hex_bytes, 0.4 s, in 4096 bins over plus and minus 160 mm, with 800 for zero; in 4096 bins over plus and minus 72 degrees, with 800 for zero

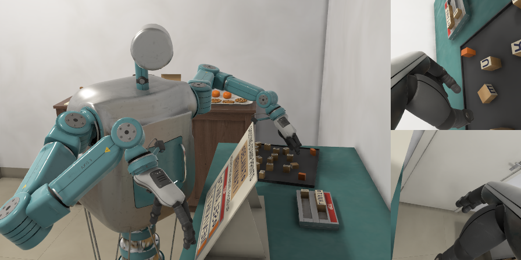R -65 473 732, 0 100 0, 71 0 -71, 96, tips 15 -12 123, 21 106 124, 4 106 125. L 366 573 1415, 42 90 10, -26 1 97, 19, tips 15 -23 124, 16 -71 126, 7 -44 74. Base. Camera 650, -1 32 95, 100 3 0

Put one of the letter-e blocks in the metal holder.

80080080080080080000080080080080080080080080080091681C82F82677186BCC3800800800800800800800800800800800800
